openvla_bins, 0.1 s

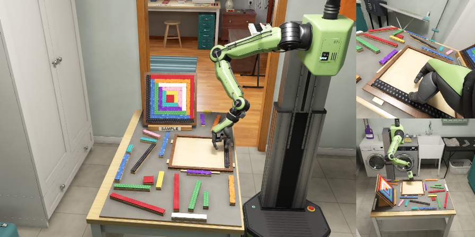R 207 136 1620, 8 98 18, -99 6 9, 16, tips 16 25 124, 15 69 126, 7 43 73, -10 40 66. Base. Camera 946, 0 -88 -47

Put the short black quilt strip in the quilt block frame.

109 128 118 141 115 140 44 128 128 128 128 128 128 128 128 128 128 128 128 128 128 128
